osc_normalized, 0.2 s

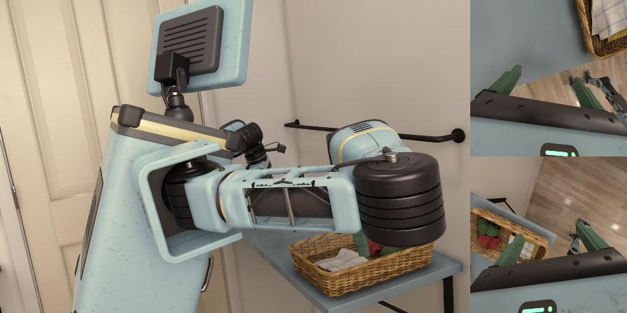R 406 -257 1011, 18 0 -98, -79 -60 -14, 98. L 400 207 1006, 26 0 -96, -55 -82 -15, 98. Base. Camera -94 -882 1352, 33 93 -17, 93 -35 -13

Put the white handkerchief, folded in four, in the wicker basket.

[-0.068, -0.045, -0.001, 0.016, -0.030, -0.066, -0.78, -0.013, 0.093, -0.001, 0.004, -0.010, -0.035, -0.78, 0.000, 0.000, 0.000]
